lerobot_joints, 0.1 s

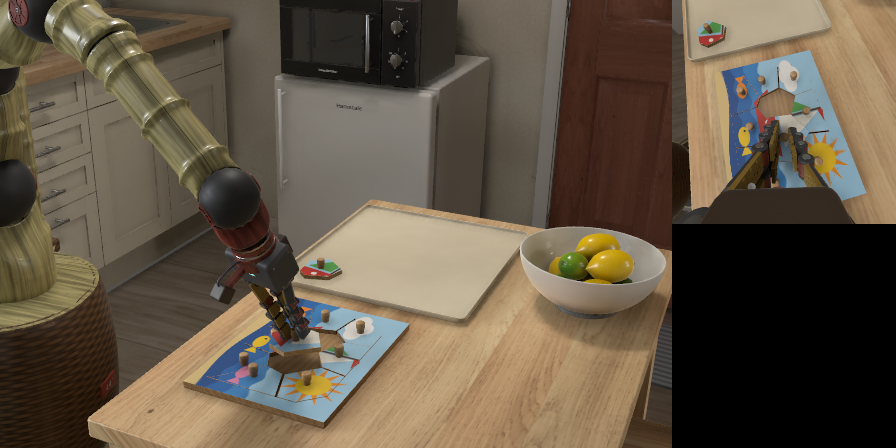R joints 26 3 47 78 33 56 -108, 598 -131 76, 21 40 -89, 89 -46 0, 13. Torso joints 31. Base. Camera 903 -1303 743, -19 91 -38, 98 20 0
{"j1.pos": 25.5, "j2.pos": 3.1, "j3.pos": 46.7, "j4.pos": 78.2, "j5.pos": 33.4, "j6.pos": 55.8, "j7.pos": -107.9, "grip.pos": 10, "t1.pos": 30.6, "forward.pos": 0.0, "left.pos": 0.0, "turn_left.pos": 0.0}

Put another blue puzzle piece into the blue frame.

{"j1.pos": 25.8, "j2.pos": 3.9, "j3.pos": 46.4, "j4.pos": 77.5, "j5.pos": 32.2, "j6.pos": 56.7, "j7.pos": -109.3, "grip.pos": 0, "t1.pos": 30.6, "forward.pos": -0.1, "left.pos": 0.2, "turn_left.pos": 0.0}
